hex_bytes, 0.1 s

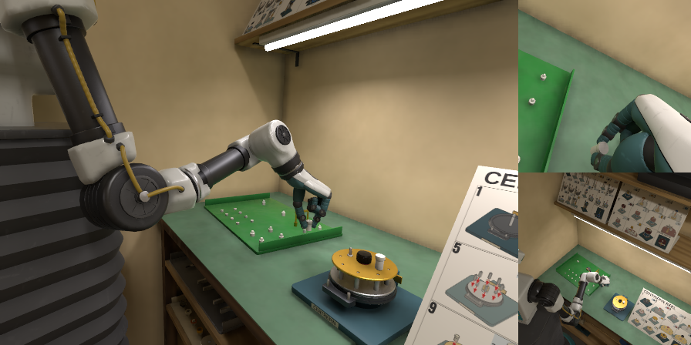R 128 241 652, 0 100 0, 98 -1 20, 1, tips 15 35 125, 16 58 125, 7 45 63, -10 42 56, -22 42 51. Base. Camera 323, 1 19 98, 100 -4 0

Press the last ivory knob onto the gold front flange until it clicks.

6FE82B7A9801806847FFF800800800800800800800800800800800800800800800800800800
